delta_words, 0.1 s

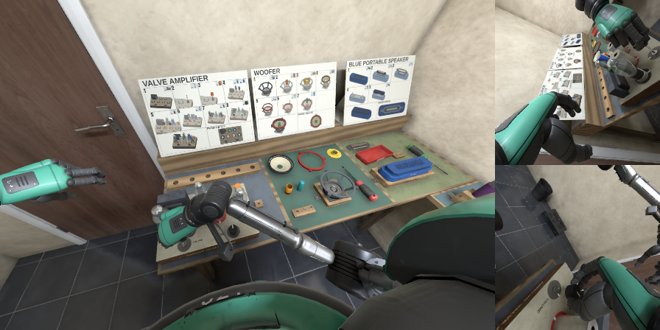R -185 480 172, -20 94 28, -88 -4 -47, 19, tips 16 30 124, 24 64 125, 7 64 125, -10 43 56, -22 42 51. L -422 361 252, -6 85 53, -84 24 -48, 60, tips 15 -9 125, 23 -84 125, 7 -84 125, -10 -40 66, -21 -38 59. Base. Head -14 46. Camera 603, 0 73 68, 100 -1 0

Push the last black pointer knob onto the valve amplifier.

R left 3 down 12 near 7 ccw 1 close 15t503528489i497485495m499488495r500500500l500500500 L left 1 close 1t500500500i500500500m500500500r500500500l501500499 B500500500 E500499
